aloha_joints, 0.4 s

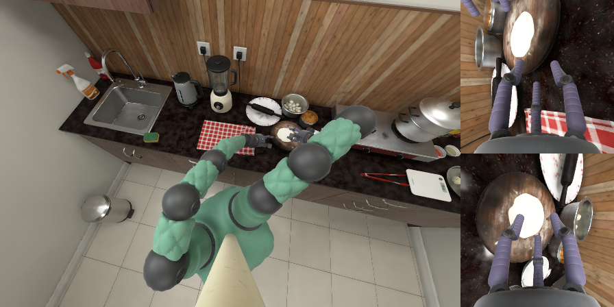R joints 84 18 36 87 -96 -43 113, 260 -660 119, 72 -10 -69, 69 -3 73, 50. L joints -51 81 40 34 88 28 22, 319 -532 66, -13 -82 -56, -81 41 -41, 50. Torso joints 388. Camera 24 -39 976, 35 -22 -91, -54 -84 0
[-0.897, 1.416, 0.691, 0.585, 1.537, 0.482, 0.386, 0.49, 1.462, 0.309, 0.626, 1.525, -1.669, -0.756, 1.967, 0.49, 0.388]

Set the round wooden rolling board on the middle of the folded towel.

[-0.896, 1.416, 0.691, 0.585, 1.536, 0.482, 0.386, 0.49, 1.708, 0.611, 0.511, 1.283, -1.915, -1.085, 1.998, 0.49, 0.388]
